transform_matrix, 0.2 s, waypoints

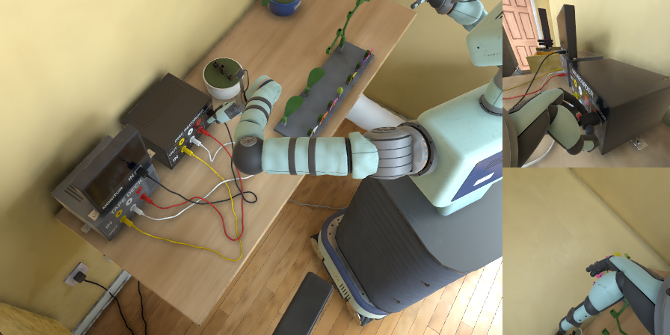R 490 -127 325, 7 99 12, 98 -9 19, 81, tips 13 -10 103, 18 89 104, 3 90 105. L 512 486 75, 62 31 -72, 46 -89 1, 11, tips 12 -23 91, 14 -54 94, 5 -38 53. Base. Camera -211 700 1182, 41 -20 -89, -44 -90 0
right matrix: -0.194 0.979 0.067 0.490 -0.104 -0.088 0.991 -0.127 0.975 0.186 0.119 0.325; gripper: 0.081; thumb: 0.013 -0.010 0.103; index: 0.018 0.089 0.104; middle: 0.003 0.090 0.105
left matrix: 0.637 0.458 0.620 0.512 0.334 -0.889 0.314 0.486 0.695 0.006 -0.719 0.075; gripper: 0.011; thumb: 0.012 -0.023 0.091; index: 0.014 -0.054 0.094; middle: 0.005 -0.038 0.053
base: 0.000 0.000 0.000

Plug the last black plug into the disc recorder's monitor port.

right matrix: -0.196 0.978 0.067 0.490 -0.104 -0.088 0.991 -0.127 0.975 0.187 0.119 0.325
left matrix: 0.639 0.458 0.618 0.511 0.334 -0.889 0.313 0.486 0.693 0.006 -0.721 0.075; gripper: 0.015; thumb: 0.012 -0.019 0.091; index: 0.014 -0.056 0.094
